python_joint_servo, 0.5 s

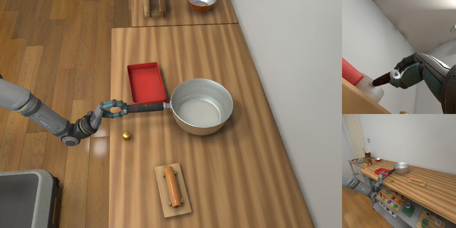R joints -5 63 -6 88 4 -97 4, 677 19 75, 100 2 0, 0 0 100, 22, tips 12 21 104, 20 56 105, 6 55 105. Torso joints 472. Base. Camera 736 -580 868, 9 58 -81, 99 -11 4
arm.servo_j([-0.087, 1.095, -0.102, 1.536, 0.073, -1.701, 0.066])
arm.gripper.move(0.022)
arm.move_thumb(0.012, 0.021, 0.104)
arm.move_index(0.020, 0.056, 0.105)
arm.move_middle(0.006, 0.055, 0.105)
torso.move(0.472)
base.move(0.000, 0.000, 0.000)

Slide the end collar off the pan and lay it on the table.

arm.servo_j([-0.091, 0.979, -0.103, 1.746, 0.072, -1.725, 0.074])
arm.gripper.move(0.006)
arm.move_thumb(0.013, 0.030, 0.103)
arm.move_index(0.019, 0.051, 0.104)
arm.move_middle(0.006, 0.052, 0.104)
